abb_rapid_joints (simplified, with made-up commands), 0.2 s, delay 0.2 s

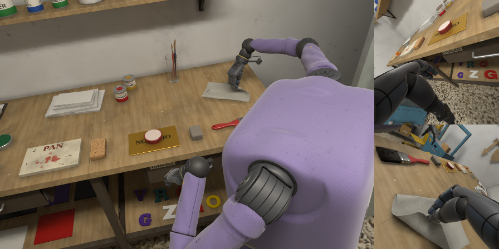R joints 89 69 -94 66 130 -70 -83, 508 -484 53, 1 0 -100, 35 94 0, 0, tips 16 32 108, 26 42 107, 7 42 107. L joints 33 37 -48 139 15 -103 60, 400 163 24, 0 0 -100, -100 0 0, 83, tips 17 11 104, 26 -92 107, 7 -92 107. Torso joints 317. Camera -59 661 881, 48 -60 -64, -82 -56 -9
T_ROB_R: MoveAbsJ [89.4,68.9,-94.3,65.7,129.8,-70.0,-83.4], v10, fine, tool0;
T_ROB_R: g_MoveTo 0.0;
T_ROB_R: Set_thumb [16.4,31.5,107.6];
T_ROB_R: Set_index [26.3,41.7,107.3];
T_ROB_R: Set_middle [7.2,41.8,107.3];
T_ROB_L: MoveAbsJ [33.5,37.0,-48.2,138.8,15.4,-102.9,60.0], v10, fine, tool0;
T_ROB_L: g_MoveTo 82.6;
T_ROB_L: Set_thumb [16.8,10.8,104.2];
T_ROB_L: Set_index [26.3,-91.8,106.6];
T_ROB_L: Set_middle [7.2,-91.8,106.6];
Set_torso [316.9];

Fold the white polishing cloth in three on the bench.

T_ROB_R: MoveAbsJ [92.0,68.3,-96.8,72.6,129.6,-74.1,-88.8], v150, fine, tool0;
T_ROB_R: Set_thumb [18.9,59.3,97.4];
T_ROB_R: Set_index [26.3,28.1,99.2];
T_ROB_R: Set_middle [7.2,33.0,103.1];
T_ROB_L: MoveAbsJ [33.6,37.0,-48.1,139.0,15.5,-103.1,60.0], v10, fine, tool0;
Set_torso [315.8];
